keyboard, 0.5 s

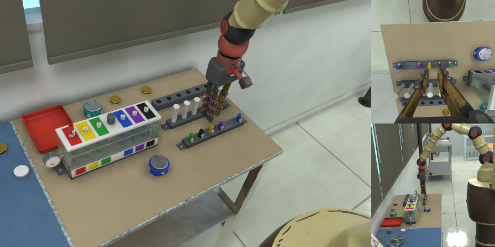R 194 674 764, 0 100 -1, -81 -1 -58, 24. Camera 782, 11 69 71, 99 -16 0

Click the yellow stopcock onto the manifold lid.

> d13 f30 w5
